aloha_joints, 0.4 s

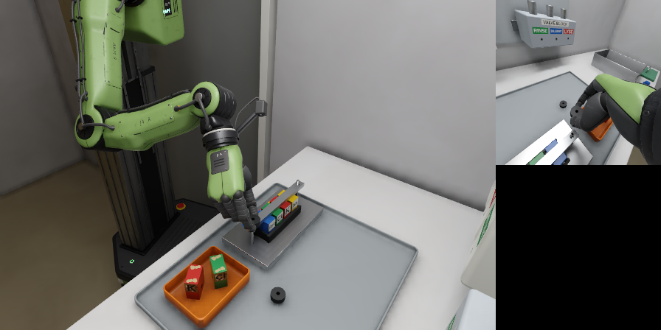R joints 14 34 104 -89 84, 544 -422 121, 38 6 -92, 24 -97 3, 10, tips 15 29 124, 16 64 125, 6 44 63, -10 42 56. Torso joints 716. Camera 708 -832 537, -32 76 -56, 92 39 0
[0.237, 0.591, 1.823, -1.552, 1.472, 0.10, 0.015, 0.029, 0.124, 0.016, 0.064, 0.125, 0.006, 0.044, 0.063, -0.010, 0.042, 0.056, 0.716]

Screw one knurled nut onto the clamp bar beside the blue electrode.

[0.187, 0.555, 1.908, -1.581, 1.492, 0.00, 0.016, 0.044, 0.119, 0.018, 0.049, 0.121, 0.006, 0.045, 0.063, -0.010, 0.042, 0.056, 0.716]
